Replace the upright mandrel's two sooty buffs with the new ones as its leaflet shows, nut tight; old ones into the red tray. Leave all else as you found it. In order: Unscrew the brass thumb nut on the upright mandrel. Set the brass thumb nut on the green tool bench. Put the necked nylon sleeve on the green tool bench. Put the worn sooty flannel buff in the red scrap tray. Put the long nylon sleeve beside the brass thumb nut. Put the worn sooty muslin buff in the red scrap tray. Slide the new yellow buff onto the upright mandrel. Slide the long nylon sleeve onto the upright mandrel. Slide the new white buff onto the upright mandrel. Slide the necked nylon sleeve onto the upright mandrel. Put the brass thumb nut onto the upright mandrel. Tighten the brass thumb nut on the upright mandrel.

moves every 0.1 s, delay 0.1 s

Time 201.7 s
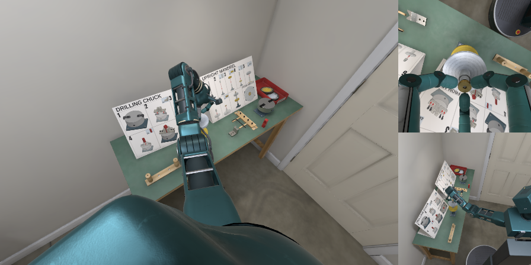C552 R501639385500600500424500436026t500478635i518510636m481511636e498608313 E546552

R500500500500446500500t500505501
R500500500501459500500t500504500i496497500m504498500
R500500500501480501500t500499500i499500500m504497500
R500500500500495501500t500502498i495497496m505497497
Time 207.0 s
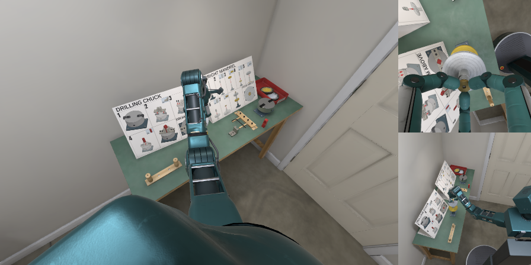C552 R501639385500600500454500411018t500482635i514508635m484509635e500611311 E546552

R500501500500555500500
R500501501500555500500
R500501501500552499500
R501501501500546499500i497498499
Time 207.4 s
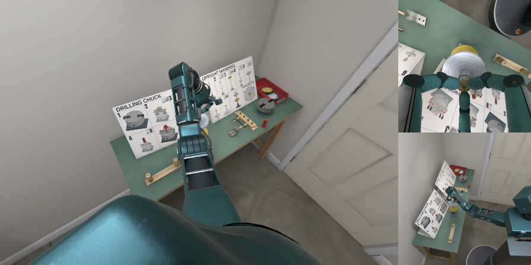C552 R501639385500600501405500469018t500483635i514508635m484509635e495598318 E546552

R501501501500538500500t500501500i498499499m502499499
R501501501500522500500i499500500m501500500
R501501501499504500500t500499500i501500500m499500500
R501501501499484501500t500498500i501501500m499501500
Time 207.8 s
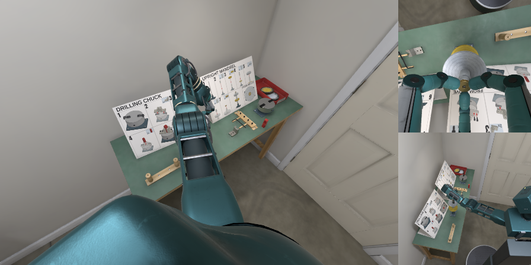C552 R501639385501600500401501513018t500483635i514508635m484509635e495586322 E546552

R501501501500469501500t500497500i502501500m498501500
R501501500500457500500t500497500i502501500m497502500
R500500499500449500500t500497500i502501500
R500500499501446500500i502501500
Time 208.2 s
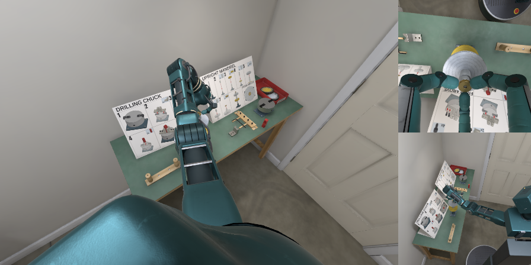C552 R501640385500600500406500466024t500479635i517510635m482510635e496602316 E546552

R501500500501445500500t500502501i500500501m500500501
R501500500500445500500t500505501i497498501m503498501
R501500500500447500500
R501500500501464501500t500504500i496498500m504498500
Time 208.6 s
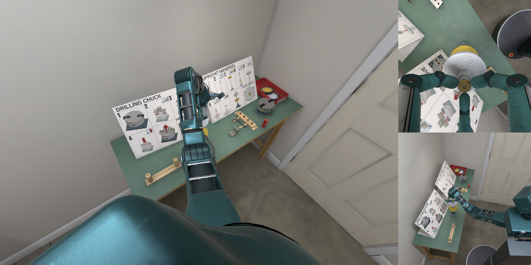C552 R501639385500600500457500410022t500482636i516509636m482510636e501613310 E546552

Rt500498500i497498500m502499500
R500500499500514500500t500502498i496498497m505497497
R500501499499538500500
R499501500500552500500i496498497
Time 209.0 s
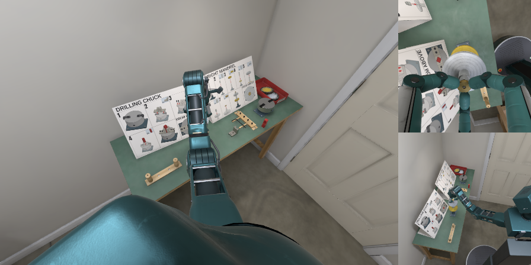C552 R501639385500600501464500407018t500482636i514508636m484509636e500612311 E546552

R500501501500555500500t500503499
R500501501500555500500
R500501501499554499500
R501501501499550499500
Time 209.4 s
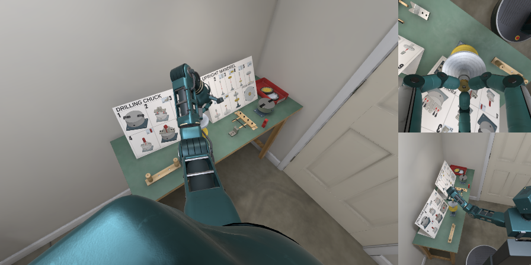C552 R501639385499600501409500459018t500482636i514508636m484509636e496601317 E546552

R501501502500544500500
R501501501500532500500t500501499i498499499m502499499
Rt500499500i499500500m500500501
R501501501499496500500i501500500m499501500
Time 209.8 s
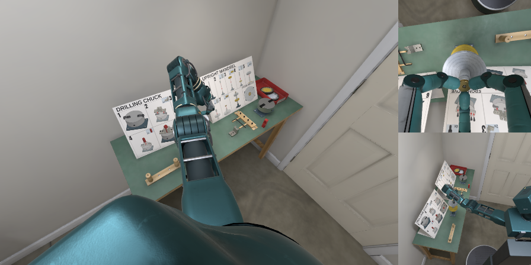C552 R501639385500600501400500510018t500483636i514508636m484509636e495588322 E546552

R501501501499477500500t500498500i501501500m498501500
R501502500500464500500t500497500i502501500m497502500
R501502499500453500500t500496500i502501500m497502500
R501501499500447500500i503502500
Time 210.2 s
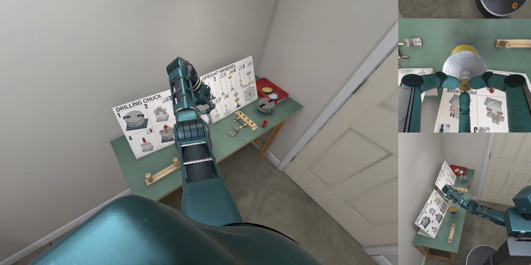C552 R501640385500600500403500478023t500480636i516509636m482510636e496600317 E546552

R501500499500445500500
R501500500500446500500t500505501i497498501m503498501
R501500500500446500500
R501499500501452500500m504498500
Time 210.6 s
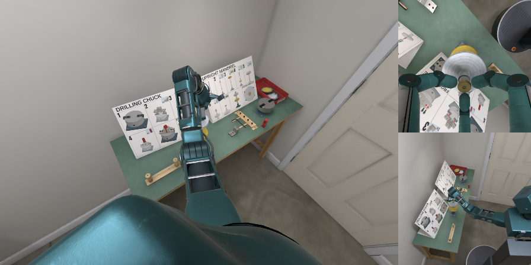C552 R501640385500600500447500415024t500480636i517510637m482510637e500612311 E546552

R501500500501471500500t500499500i496498500m505497500
Rt500506495i491495493m510494493
Ri491495493
Rt500504498i494496495m507496495
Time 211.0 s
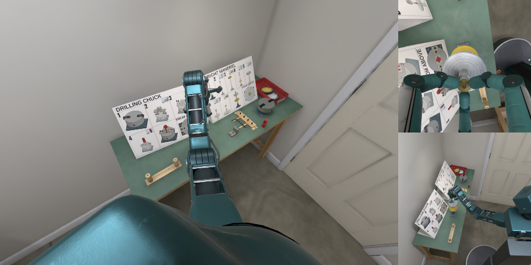C552 R501639385501600501480501402018t500483635i514508637m484509637e503614310 E546552

Ri493496495m507496494
Rt500504498m508495494
R500501500500506501500i492496494
R500501500499526501500
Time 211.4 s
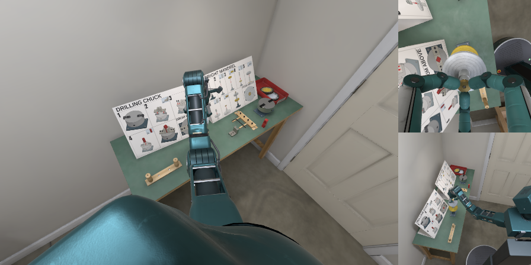C552 R501639385500600501477501403018t500483635i514508636m484509637e503614310 E546552

R500501500499544500500t500505498
R500501500500553499500t500506497i491495493m509495493
R500501500500555499500i490495493m510494493
R500501500500555500500
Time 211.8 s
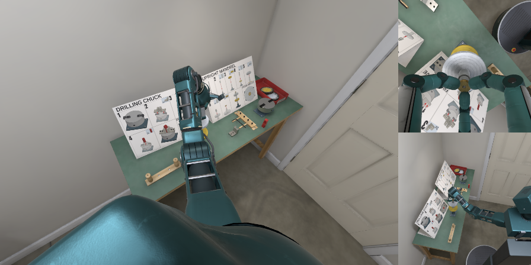C552 R501639385500600500420500440018t500483635i514508636m484509637e497606314 E546552

R500501501500553500500t500507497i489494492m511494492
R501501501500547500500t500507496m512493491
R501501501500540500500t500506497i490495493m510494493
R501500501500525500500t500502499i496498498m504498498
